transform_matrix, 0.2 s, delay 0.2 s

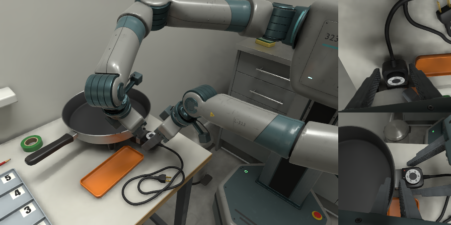R 576 -405 78, -48 -21 -85, -2 97 -23, 19. L 543 -364 37, 10 -56 -82, 98 20 -1, 66. Camera 923 33 562, -60 -53 -60, -68 73 4
right matrix: -0.878 -0.020 -0.479 0.576 0.094 0.973 -0.212 -0.405 0.470 -0.230 -0.852 0.078; gripper: 0.019
left matrix: -0.172 0.980 0.101 0.543 0.807 0.199 -0.556 -0.364 -0.565 -0.014 -0.825 0.037; gripper: 0.066

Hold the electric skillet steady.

right matrix: -0.877 -0.010 -0.481 0.576 0.099 0.975 -0.201 -0.408 0.470 -0.224 -0.854 0.084
left matrix: -0.172 0.980 0.101 0.542 0.807 0.199 -0.556 -0.357 -0.565 -0.014 -0.825 0.045; gripper: 0.069
